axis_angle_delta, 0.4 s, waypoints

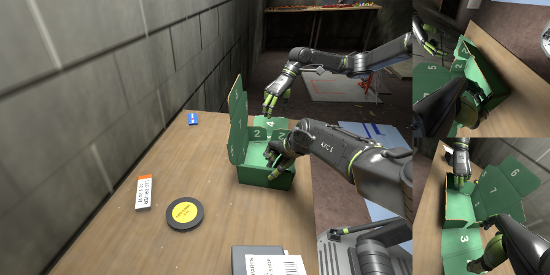R 480 -196 909, 7 5 -100, 58 81 8, 83, tips 15 -2 124, 24 96 126, 6 96 125, -10 40 66, -21 39 59. L 468 104 852, 41 19 -89, -9 98 17, 20, tips 12 -28 123, 23 -65 124, 5 -62 123, -10 -43 56, -22 -41 51. Base. Camera 472 654 1356, 28 -78 -56, -95 -30 -6

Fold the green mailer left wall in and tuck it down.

right position: -1.3 3.6 0.9; rotation: 0.16 -0.10 -0.98 24.2; gripper: 8.4; thumb: 0.0 0.0 0.0; index: 0.0 0.0 0.0; middle: 0.0 0.0 0.0; ring: 0.0 0.0 0.0; little: 0.0 0.0 0.0
left position: -0.1 0.5 -1.2; rotation: 0.90 0.40 0.17 1.7; gripper: 0.6; thumb: 0.8 -4.2 -2.2; index: -0.2 1.9 -0.7; middle: 0.0 1.7 -0.8; ring: 0.0 0.0 0.0; little: 0.0 0.0 0.0
base: 0.0 0.0 0.0
